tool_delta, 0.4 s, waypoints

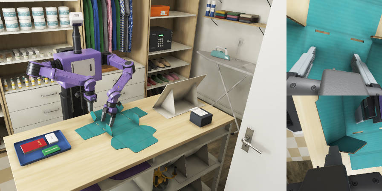R -342 834 1468, -1 100 0, 65 0 -76, 0. L -222 904 1413, -22 95 -21, -69 0 73, 84. Base. Camera 923, 2 44 90, 100 -4 0

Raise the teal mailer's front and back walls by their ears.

R499549497499500500501 L497500510500500500501 B500500500
